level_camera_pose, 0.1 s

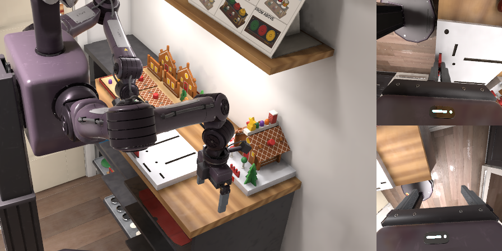R 121 977 1015, 0 100 0, 45 0 -89, 110. L -120 1114 1372, 14 97 -22, 84 0 54, 5. Base. Camera 1169, 3 59 80, 100 -6 0
R530744504500600500545500411110 L470779593514597478584500554005 B500500500

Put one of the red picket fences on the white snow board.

L470780593514597479584500554000
